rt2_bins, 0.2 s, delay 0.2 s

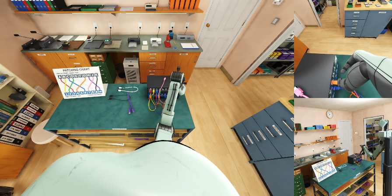R 718 126 1054, 34 51 -79, 25 -86 -45, 8, tips 19 37 148, 21 76 150, 8 52 89, -13 48 79. Base. Head 30 52. Camera 95 37 1676, 53 31 -79, 50 -87 0

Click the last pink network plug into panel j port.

0 137 152 137 107 114 122 237 128 128 128 128 128 128 128 128 128 128 128 128 128 128 128 128 128
